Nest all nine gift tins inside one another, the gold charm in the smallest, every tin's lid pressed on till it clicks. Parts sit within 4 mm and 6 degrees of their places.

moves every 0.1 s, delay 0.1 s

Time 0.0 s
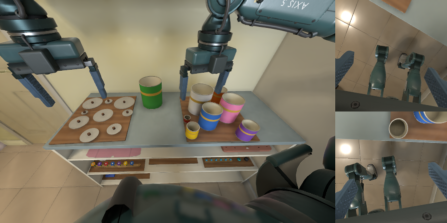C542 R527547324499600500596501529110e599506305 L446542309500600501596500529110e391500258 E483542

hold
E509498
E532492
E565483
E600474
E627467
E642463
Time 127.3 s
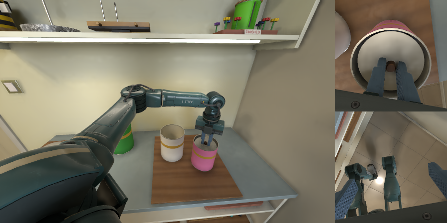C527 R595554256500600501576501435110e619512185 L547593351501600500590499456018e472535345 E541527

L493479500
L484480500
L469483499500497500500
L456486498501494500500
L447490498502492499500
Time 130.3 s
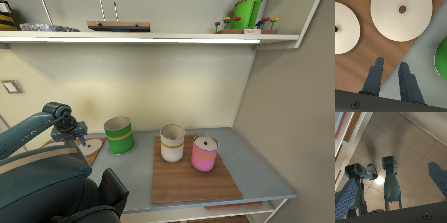C527 R595554256500600501576501435110e619512185 L391600353490598519587499549025e386561271 E541527

L445510487502489502500e501503482
L447512486502489502500e502505485
L454515487502491502500
L464517489502492501500
L478517494501495501500
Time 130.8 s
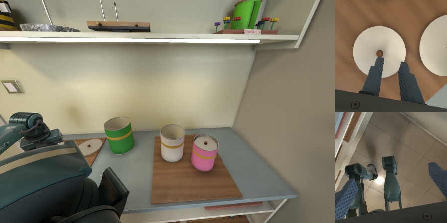C527 R595554256500600501576501435110e619512185 L365606347484597520577499564025e387564262 E541527

L490515497
L498509500
L500503500
hold
L501500500
L501501500
L501505500e501505501
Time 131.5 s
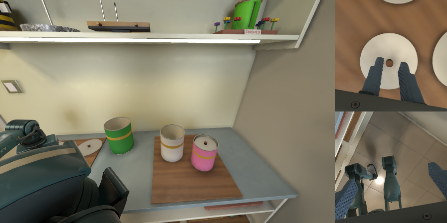C527 R595554256500600501576501435110e619512185 L361611345483596520575499566025e387565261 E541527

L500511500e502507501
L500518500
L500522500500499500496e500500500
L500520500e499497500
L500513500e499497500
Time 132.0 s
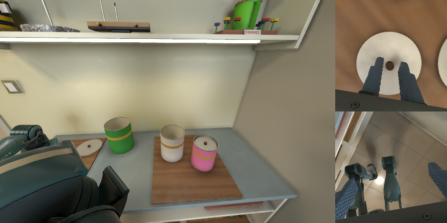C527 R595554256500600501576501435110e619512185 L361618345483596520575499567021e388567261 E541527

L500506500e499497500
L500502500
hold
L500500500500500500480
hold
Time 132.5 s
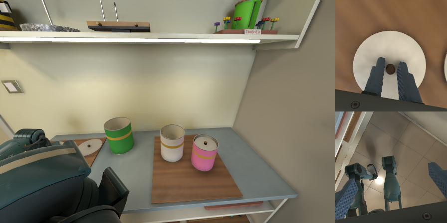C527 R595554256500600501576501435110e619512185 L361622345483596520574499567021e387565261 E541527

hold
hold
hold
hold
L500491500e498491499
L502481501500501500500e495479499
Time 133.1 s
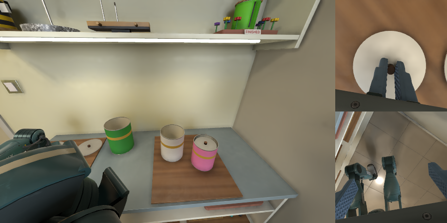C527 R595554256500600501576501435110e619512185 L361622345483596520574499567013e387565261 E541527

L509466505500504500500e495477500
L517456509500507500500e496481503
L525452511500510500500e497484504
L532454512500512500500e497484507
L538458512500512500500e498488510
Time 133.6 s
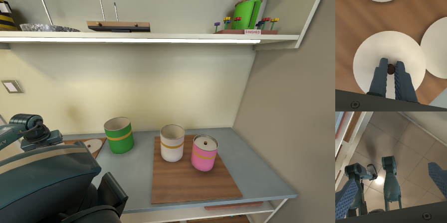C527 R595554256500600501576501435110e619512186 L366607348484596521579499562013e385556262 E541527

L543462511500513500500e498489511
L547466511500513500500e499492516
L550471510499513500500
L553475510500513499500
L555481508500513499500
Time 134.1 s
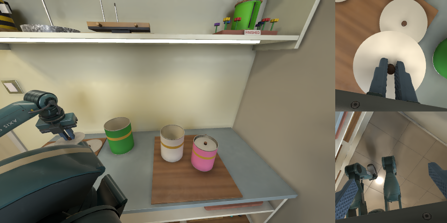C527 R595554256500600501576501435110e619512185 L388587353489596524591500542013e385551268 E541527

L556483507500513500500e501496524
L557484506500513500500e503498530
L557486506500513499500e505497533
L558489505500513499500e507496535
L559491504500513500500e510495539
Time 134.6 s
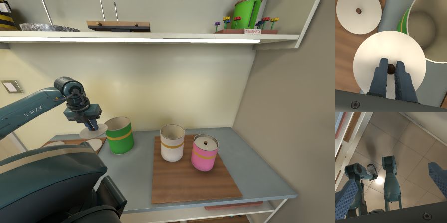C527 R595554256500600501576501435110e619512185 L420576357496596526598500517013e385548282 E541527

L558492504500513500500e511495539
L558493503500513500500e515494542
L559494503500513499500e519495543
L559495502500513499500
L559495501500513500500
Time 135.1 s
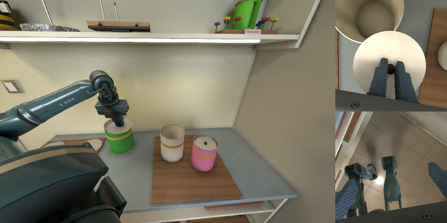C527 R595554256500600501576501435110e619512185 L447572359501596527600500496013e392545303 E541527

L559497500500513500500
L559498500500513499500
L559499500500513499500
L559499499500513500500e541494535
L559500497500513500500
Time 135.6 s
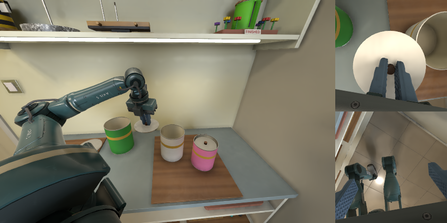C527 R595553256500600501576501435110e619512185 L479570359508596525596500473013e409543325 E541527

L559501496500513499500
L559503495500513499500
L559504495500513499500
L559505494500513500500
L558506493500512500500
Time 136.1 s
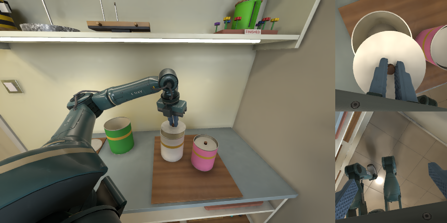C527 R595554256500600501576501435110e619512185 L513571357514597522586499449013e433540340 E541527

L557508492501511499500
L556511493501509499500e547498507
L550515493500506500500e544499504
L540517494e535505502
L524518496e520507500
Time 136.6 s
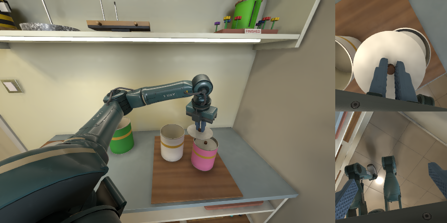C527 R595553256500600501576501435110e619512186 L542576353517597519576500435013e459539346 E541527

Re500501500 L510516498
L502509500e501504500
hold
L499502500
hold
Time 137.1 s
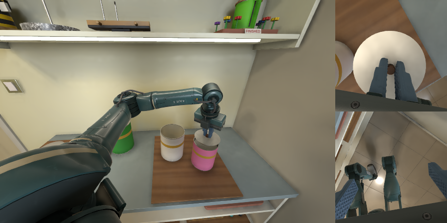C527 R595553256500600501576501435110e619512186 L549582352517597519576500434013e465541346 E541527

hold
L500504500
L499508501
L499511501
L500512500
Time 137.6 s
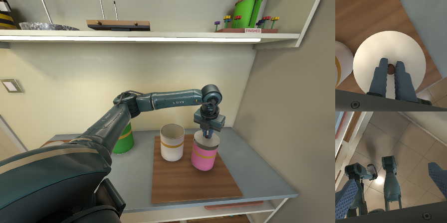C527 R595553256500600501576501435110e618512186 L548584352517597519576500435013e464542346 E541527

L500510500
L500507500
L500505500
L500504499
hold
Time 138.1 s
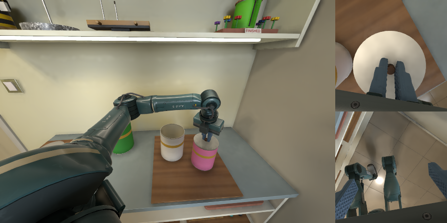C527 R595553256500600501576501435110e619512186 L548588352517597519576499435013e464544346 E541527

L500502500500500500500
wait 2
L500506500
L500510500500500501500
L500514500
L500517500499500502500
L499518500
hold
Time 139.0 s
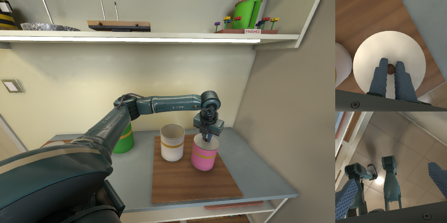C527 R595553256500600501576501435110e619512186 L549588352518596520576500435013e464544346 E541527

hold
L500508500499500501500
L500500500499500500500
L500491499
L499481497
L497464490500498500500
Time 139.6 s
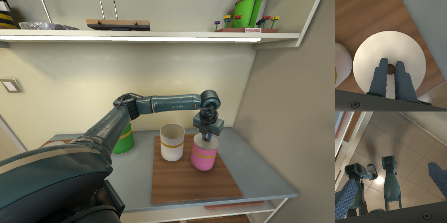C527 R595553256500600501576501435110e618512185 L548587352517597519576499435013e464544346 E541527

L493454482501495500500
L489448475501492499500
L483450472500490499500
L477451474500489500500e492472497
L472452480500488500500e482462494
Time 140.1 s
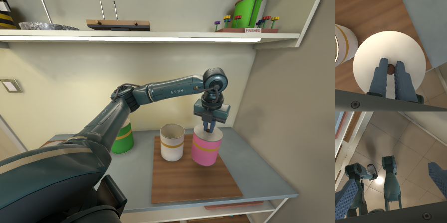C527 R595553256500600501576501435110e618512185 L543566342515597521582499443013e464535345 E541527

L467453492500488500500e472457490
L462457505500488500500e465461486
L460463519500488500500e462474487
L461472530500489500500e464486489
L464483541500489500500e469496492
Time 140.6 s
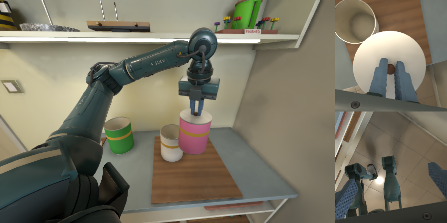C527 R595554256500600501576501435110e619512185 L526545341510597524592499461013e450517340 E541527

L468493546501489500500e475503495
L473503546501489500500e482509498
L479510542500491500500e487511500
L487513529500494500500
L494512514
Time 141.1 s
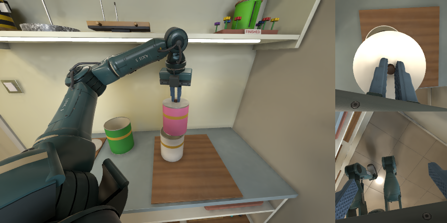C527 R595554256500600501576501435110e619512185 L510543363506597525598499479013e438519338 E541527

L499507504
hold
hold
hold
L500499499
hold
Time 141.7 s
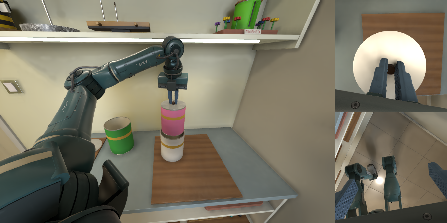C527 R595554256500600501576501435110e619512185 L509547367505597526598499481013e437522338 E541527

L499500499
L499503499
L499507499
L499510500
L500513500
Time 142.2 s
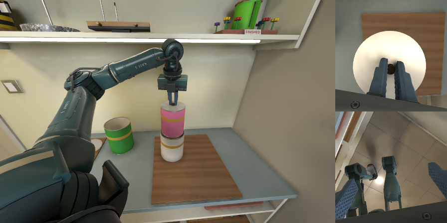C527 R595554256500600501576501435110e619512185 L509549367505597526598499481013e436523338 E541527

L500519499
L500527499
L500534499
L500537500
L500538499
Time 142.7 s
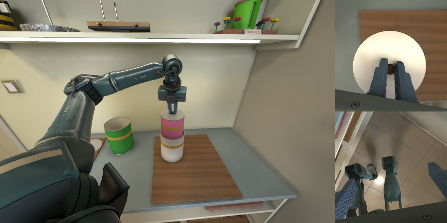C527 R595554256500600501576501435110e619512185 L509562367506596526598499481013e434528339 E541527

L499538499e495511500
L499538499e496510500
L500534500e497507500
L500527499
L500516499
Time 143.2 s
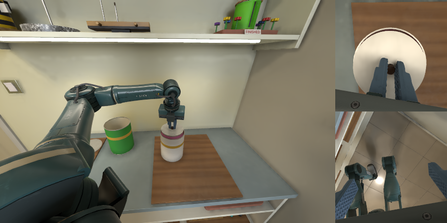C527 R595554256500600501576501435110e619512185 L509583367506597526598499481013e431534339 E541527

L500508499
L500503500500500500510
L500501500500500500505
hold
hold
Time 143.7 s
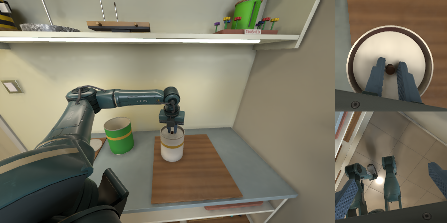C527 R595554256500600501576501435110e619512185 L509588367506596526598499481020e431535339 E541527

hold
hold
L500492500500500500507
L499483500
L494478500501498500500
L484478500501496500500
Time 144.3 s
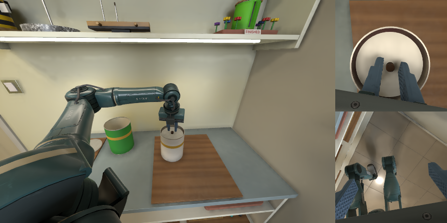C527 R595554256500600501576501435110e619512185 L508584367505596526598499482025e431534339 E541527

L468481501502493500500
L454486502503490500500
L445490502504488500500
L442494502504488500500
L441497501503488500500
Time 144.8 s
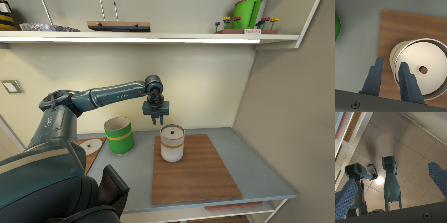C527 R595554256500600501576501435110e619512185 L487576368501595531600499497025e418537332 E541527

L442499501503488500500
L441500502503488501500
L441501502504489501500
L441502501504489501500e477524465
L442503501503488502500e481524467
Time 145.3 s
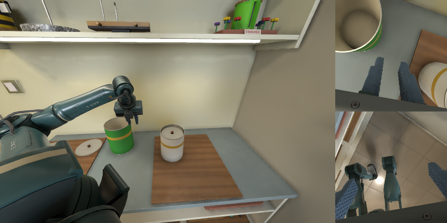C527 R595554256500600501576501435110e619512185 L456575369494593537598499518025e399548314 E541527

L442504502503488502500
L442505501503488501500
L441505501504488501500e485509463
L441505501504488502500
L441506501503488503500
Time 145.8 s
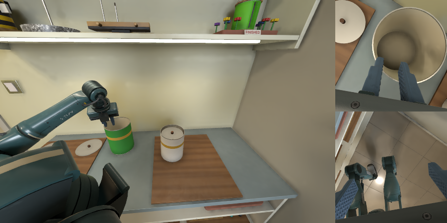C527 R595554256500600501576501435110e619512185 L429578369486591540593499537025e391558296 E541527

L442507502503488502500e494508474
L441508502503488502500e496509477
L442509501503488502500e497507480
L443510501503488502500e498505483
L442511501503488503500e499505487
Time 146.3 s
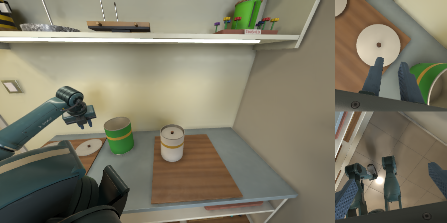C527 R595554256500600501576501435110e619512185 L398581370474588540583499556025e387561282 E541527

L442512502503488503500e499503489
L443514502503489503500e499501492
L444515502503489503500e500502496
L444516503503488503500e501503501
L445518503503488503500e501502505
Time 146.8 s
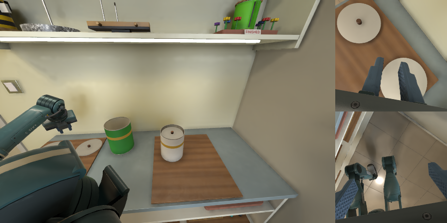C527 R595554256500600501576501435110e619512185 L368588371462584538570500572025e387563278 E541527

L446520504503488503500e502502509
L447523503502488503500e503502513
L448525504502488503500
L454527504502489504500
L462528503502491504500
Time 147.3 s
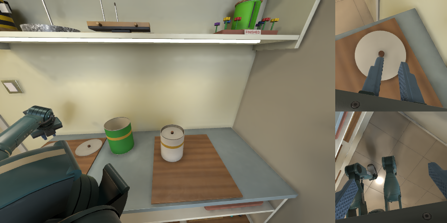C527 R595554256500600501576501435110e619512185 L336601372449581530550500586025e388563283 E541527

L477525503502494502500
L491518502501497501500e504506508
L499510502
L501504501
hold
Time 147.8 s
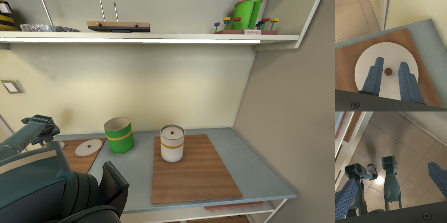C527 R595554256500600501576501435110e619512185 L328610373444578527544500590025e390565289 E541527

hold
L501505501
L501511501
L500518501
L500521500500500500496
